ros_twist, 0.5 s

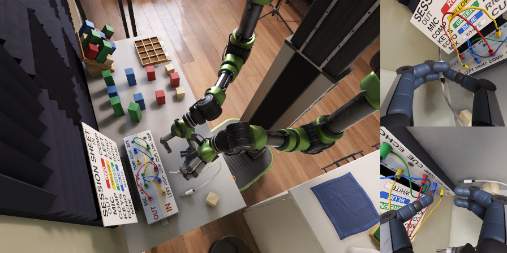R 501 -57 903, 54 35 -77, -72 66 -20, 36, tips 0 -27 130, 12 26 130, -12 26 131. L 545 36 1011, 90 -1 -43, -36 -56 -74, 0, tips 0 7 128, 12 -1 127, -12 -14 132. Base. Camera 679 177 1747, -32 -32 -89, -80 60 7

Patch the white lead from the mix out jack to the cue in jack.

right_twist: {linear: {x: -0.025, y: 0.090, z: -0.046}, angular: {x: -0.02, y: 0.02, z: 0.18}}
right_gripper: {position: 0.036}
right_thumb: {thumb_x: 0.000, thumb_y: 0.000, thumb_z: 0.000}
right_index: {index_x: 0.000, index_y: 0.000, index_z: 0.000}
right_middle: {middle_x: 0.000, middle_y: 0.000, middle_z: 0.000}
left_twist: {linear: {x: 0.025, y: -0.019, z: 0.195}, angular: {x: 0.49, y: -0.41, z: -0.28}}
left_gripper: {position: 0.000}
left_thumb: {thumb_x: 0.000, thumb_y: 0.002, thumb_z: 0.002}
left_index: {index_x: 0.000, index_y: 0.000, index_z: 0.000}
left_middle: {middle_x: 0.000, middle_y: 0.000, middle_z: 0.000}
cmd_vel: {linear: {x: 0.000, y: 0.000}, angular: {z: 0.000}}
